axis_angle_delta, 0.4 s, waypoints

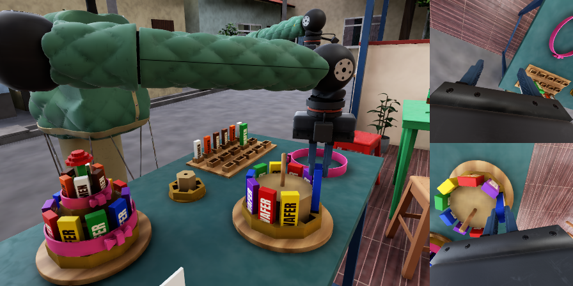R 934 -82 139, 0 0 -100, 96 26 0, 15. L 716 540 267, 0 0 -100, 12 -99 0, 74. Base. Camera 1057 -616 391, -56 76 -34, 81 58 -4

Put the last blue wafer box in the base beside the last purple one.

right position: 0.0 0.0 -1.0; gripper: 1.0
left position: 0.0 0.0 0.0
base: 0.0 0.0 0.0
